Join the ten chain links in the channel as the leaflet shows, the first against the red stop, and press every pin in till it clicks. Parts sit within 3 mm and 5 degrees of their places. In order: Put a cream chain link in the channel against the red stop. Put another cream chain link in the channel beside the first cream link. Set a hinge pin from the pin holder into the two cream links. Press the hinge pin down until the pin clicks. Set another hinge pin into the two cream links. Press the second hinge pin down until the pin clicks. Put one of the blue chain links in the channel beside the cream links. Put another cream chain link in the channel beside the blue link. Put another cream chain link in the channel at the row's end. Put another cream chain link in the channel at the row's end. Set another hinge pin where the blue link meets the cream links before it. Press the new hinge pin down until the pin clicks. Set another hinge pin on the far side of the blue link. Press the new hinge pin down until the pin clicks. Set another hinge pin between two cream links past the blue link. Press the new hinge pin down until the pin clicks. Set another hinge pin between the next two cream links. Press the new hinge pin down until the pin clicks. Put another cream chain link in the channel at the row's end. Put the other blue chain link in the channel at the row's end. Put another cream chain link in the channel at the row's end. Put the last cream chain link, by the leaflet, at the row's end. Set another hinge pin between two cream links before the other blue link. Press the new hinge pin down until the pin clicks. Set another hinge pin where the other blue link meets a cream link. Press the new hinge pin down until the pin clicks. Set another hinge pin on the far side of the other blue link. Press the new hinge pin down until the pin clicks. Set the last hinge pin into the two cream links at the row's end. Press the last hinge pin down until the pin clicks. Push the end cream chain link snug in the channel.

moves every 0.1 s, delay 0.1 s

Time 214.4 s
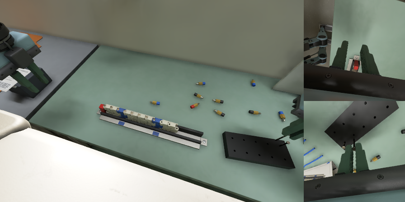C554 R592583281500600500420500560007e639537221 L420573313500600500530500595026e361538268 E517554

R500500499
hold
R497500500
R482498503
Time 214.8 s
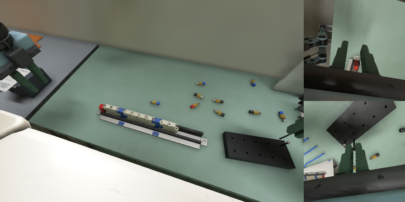C554 R592581281500600500420500560007e639536221 L420573313500600500530500595026e361538268 E517554

R466496506
R456495508
R451495509e482492541
R450496509e478490542
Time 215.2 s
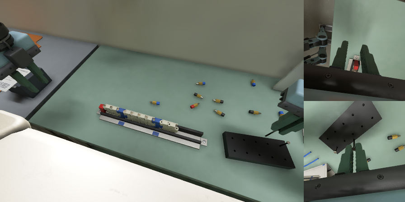C554 R579580283500600500420500560007e635535231 L420573313500600500530500595026e361538268 E517554

R450497509e475493542
R450498509e472495541
R449498508e468494540
R450498508500499501500e466494537
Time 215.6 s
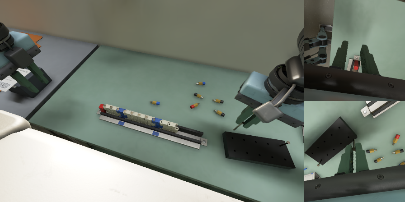C554 R557578287501600500420501560007e624532250 L420573313500600500530500595026e361538268 E517554

R450500508e463495535
R450501509e460495533
R450502509
R450503509
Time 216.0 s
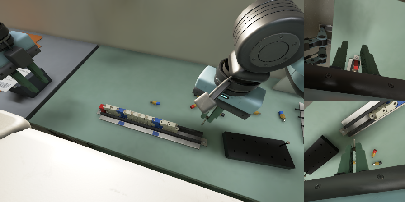C554 R535578291500600500420500560007e608529266 L420573313500600501530500595026e361538268 E517554

R451503508
R457506507
R466506506
R481503503
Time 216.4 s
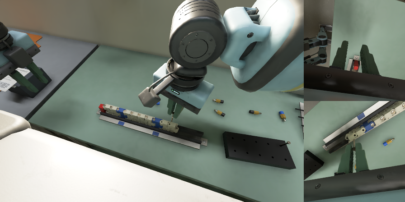C554 R515579294501600500420500560007e589529276 L420573313500600500530500595026e361538268 E517554

R494501501
hold
hold
hold
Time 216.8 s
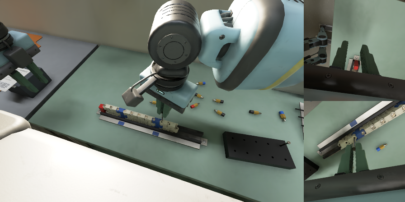C554 R510580295500600500420500560007e585529278 L420573313500600500531500595026e361538268 E517554

hold
R499503500
R499507501
R500508502
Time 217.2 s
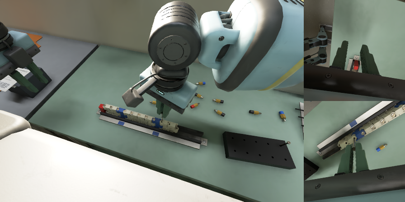C554 R509581295500600500420500560007e585530278 L420573313500600500530500595026e361538268 E517554

R501506501
R501505500
R500505500
R500503500
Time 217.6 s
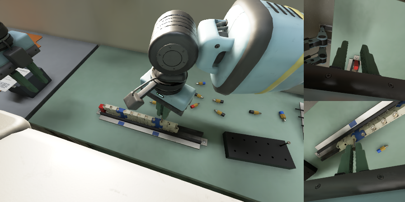C554 R510584295500600500420500560007e585531278 L420573313500600500530500595026e361538268 E517554

hold
hold
R500509500
R500518500e502507500
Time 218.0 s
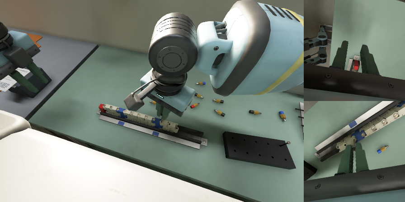C554 R510585296500600500420500560007e585532278 L420573313500600500530500595026e361538268 E517554

R500516500
R500508500499500500510
R500504500499500500509
hold
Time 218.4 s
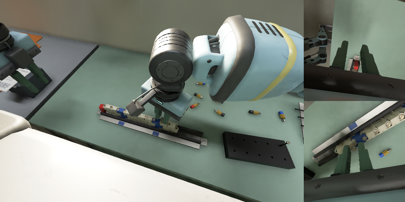C554 R510590296500600499420500560017e585534278 L420573313500600500531500595026e361538268 E517554

hold
R500499500
R500494499
R500489499
R500491499
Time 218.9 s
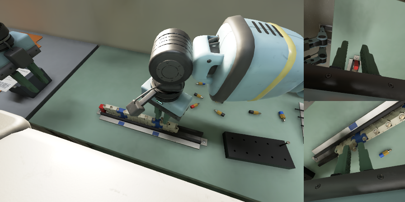C554 R510590295500600499420500560016e585534278 L420573313500600500531500595026e361538268 E517554

hold
hold
R500500500500500500484
hold
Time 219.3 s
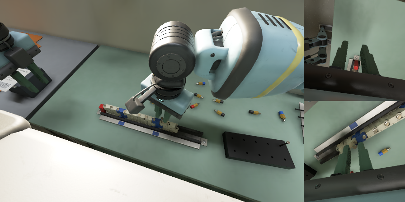C554 R510587295500600499420500560016e585533278 L420573313500600500530500595026e361538268 E517554

hold
hold
R500501500
R500505500
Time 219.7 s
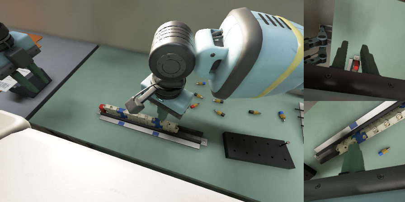C554 R510587295500600500420500560000e585533278 L420573313500600500530500595026e361538268 E517554

R500510500
R500513500
R501516500
R501518500
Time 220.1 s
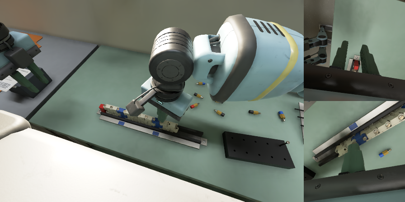C554 R510590295500600500420500560000e585534279 L420573313500600501530500595026e361538269 E517554

R500516500
R500512500
hold
hold
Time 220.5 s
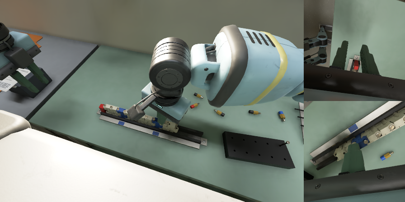C554 R509594295500600500420500560000e585537279 L420573313500600501530500595026e361538269 E517554

hold
R501494500
R504483500
R519481498e518485492
R537487493500500500522e534491485
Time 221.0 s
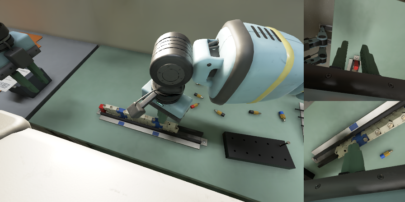C554 R510590295500600500420500560000e586535278 L420573313500600500530500595026e361538268 E517554

R549494491e543498479
R554499491e548502473
R555500491e546500469
R555501490500500499500
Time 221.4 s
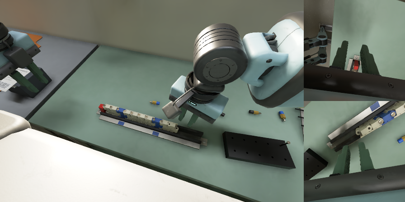C554 R529587292500600500420500560022e603533269 L420573313500600500530500595026e360538268 E517554

R555502490
R555502491
R556502491
R555502490
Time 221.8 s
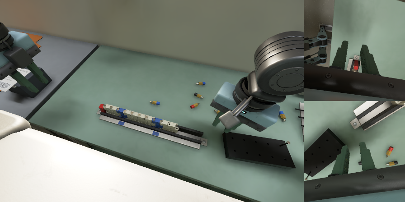C554 R553587288500600500420500560022e622535253 L420573313500600500530500595026e361538268 E517554

R555502490e528502453
R555502491e523501454
R555502491e519502454
R554503491
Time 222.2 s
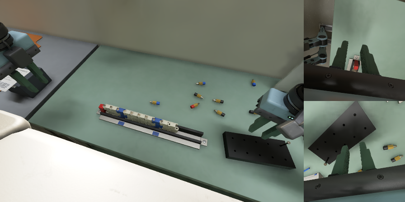C554 R578588283500600500420500560022e635536232 L420572312500600500530500595026e361538268 E517554

R548504492
R539505493
R523502496
hold
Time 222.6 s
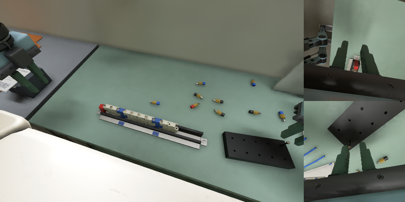C554 R598590280500600499420500560022e640538216 L420573313500600500530500595026e360538268 E517554

hold
hold
R500511500501501500500
R500521500
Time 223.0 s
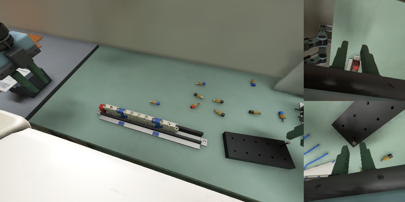C554 R600590280500600499420500560022e640539214 L420573313500600500530500595026e361538268 E517554

R500517500
R500507501
R500502500
hold
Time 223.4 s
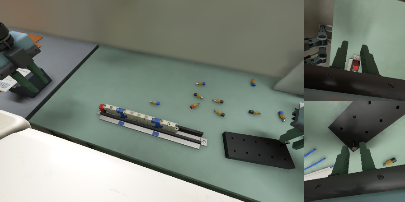C554 R600596280500600500420500560022e640541214 L420573313500600500530500595026e361538268 E517554

R500500500500500499478
hold
R500500500500500500500
hold
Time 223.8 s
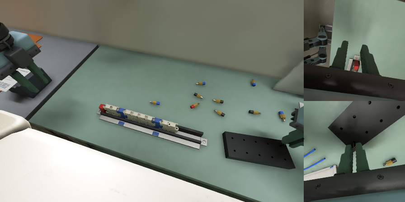C554 R600597280501600500420500560007e640541214 L420573313500600500530500595026e361538268 E517554

R500497500
R500484500
R499470500
R499465500e500487501
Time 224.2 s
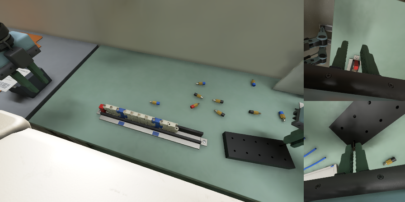C554 R600594280500600500420500560007e640540214 L420573313500600500531500595026e361538268 E517554

R500468500e499487502
R500480500
hold
hold
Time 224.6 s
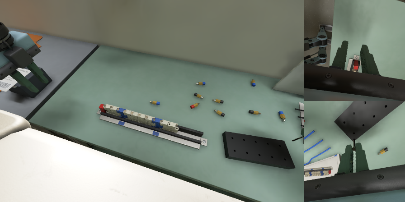C554 R600581280500600501420500560007e640536215 L420573313500600501530499595026e361538268 E517554

hold
R482497503
R464495506
R453495508
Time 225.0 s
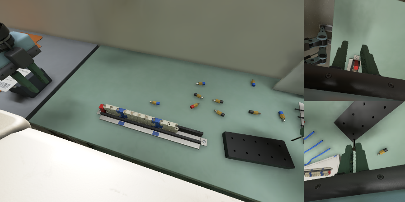C554 R597581280500600500420500561007e640535217 L420573313500600500531500595026e360538269 E517554

R449495508e487491539
R448496508500500501500e483488541
R448496509
R448498509
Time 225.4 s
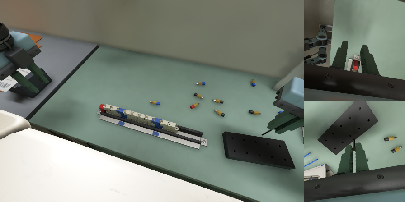C554 R576579284501600500420500560007e634532234 L420573313500600500531500595026e361538268 E517554

R448498509
R448499508
R449499508
R448500508e463494537
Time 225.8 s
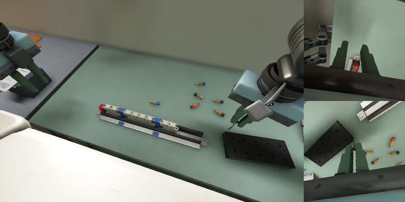C554 R553578287501600500420500561007e622529252 L420573313500600500530500595026e361538268 E517554

R448501509e461493534
R449503509e459495531
R450505508e458499528
R455505507500500501500e463500522
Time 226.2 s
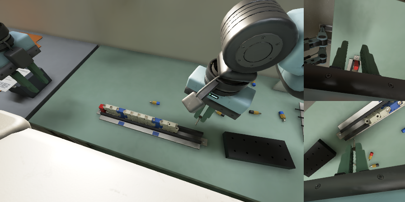C554 R531578291501600500420500561007e604526268 L420573313500600500531500595026e361538268 E517554

R464505506
R480503503
R494501501
hold
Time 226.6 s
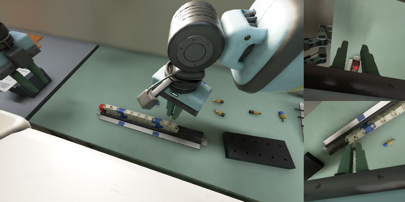C554 R516580293500600500420500561007e591527275 L420573313500600500530500595026e361538268 E517554

hold
R500500500
hold
R500503500
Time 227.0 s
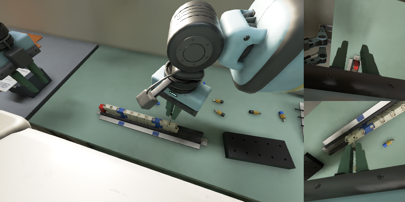C554 R516580293500600500420500561007e591527275 L420573313500600500531500595026e361538268 E517554

R500507500
R500508500
R501506501
R501505501
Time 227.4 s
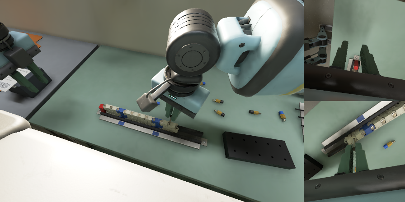C554 R516583293500600500420500560007e591528275 L420573313500600500530500595026e361538268 E517554

R500506500
hold
R500502500
hold
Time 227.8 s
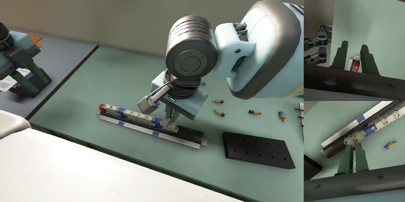C554 R516585294500600500420500560007e591529275 L420573313500600500530500595026e361538268 E517554

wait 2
R500509500
R500518500
R500515500
R500508500499500500510
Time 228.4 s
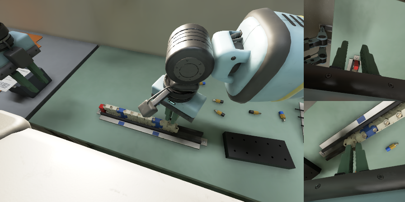C554 R516588294500600500420500560007e591532276 L420573313500600500530500595026e361538268 E517554

R500504500499500499509
hold
hold
R500498500
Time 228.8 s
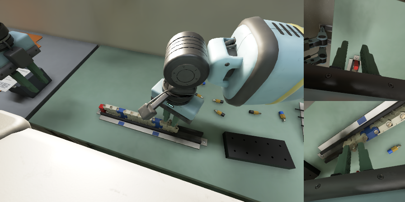C554 R516590294501600499420501560016e590533276 L420573313500600500530500595026e361538268 E517554

R500494499
R500490499
R500492499
R500497500
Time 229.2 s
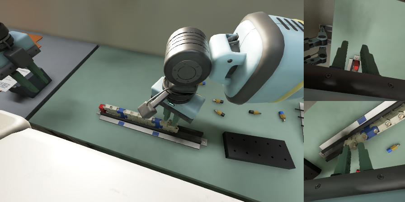C554 R516588293501600499420501560016e590531276 L420573313500600500530500595026e361538268 E517554

R500499500
R500500500500500501484
R500500500
hold
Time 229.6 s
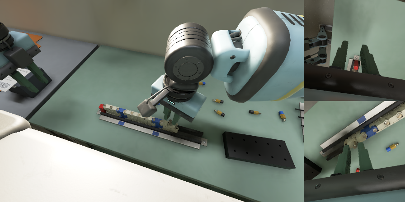C554 R516587293500600499420500560014e591531276 L420573313500600500530500595026e361538268 E517554

hold
R500501500
R500505500
R500510500
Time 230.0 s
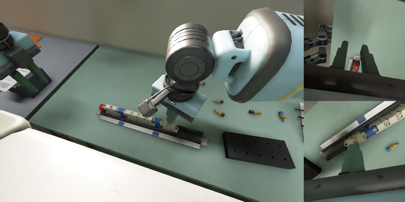C554 R516587293500600499420500560000e591531276 L420573313500600500530500595026e361538268 E517554

R500513500
R500516500
R500518500500500499500
R500516500
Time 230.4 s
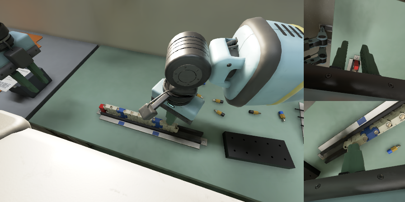C554 R516591293499600500420500560000e591534276 L420573313500600501531500595026e361538269 E517554

R500512500
hold
hold
hold
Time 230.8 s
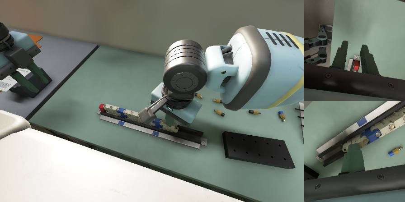C554 R515594294500600500420500560000e591535276 L420573313500600501530500595026e361538269 E517554

R501494500e501492499
R501483500500497500500
R501484500500483500500
R502494499500469500530
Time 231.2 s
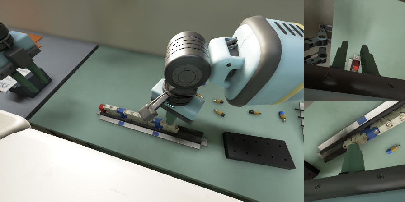C554 R516589293500600500417500556000e591532276 L420573313500600500530500595026e361538268 E517554

R503500500500460500500
R503501500500456500500
R503500500500454500500e502500499
R504500499501454500500
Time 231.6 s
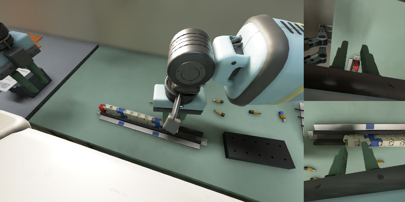C554 R517589293500600500400500499030e592534275 L420573313500600500530500595026e361538268 E517554

R504500499501454500500
R503501500500454500500
R503501500500454499500
R503501500501455500500e502501499
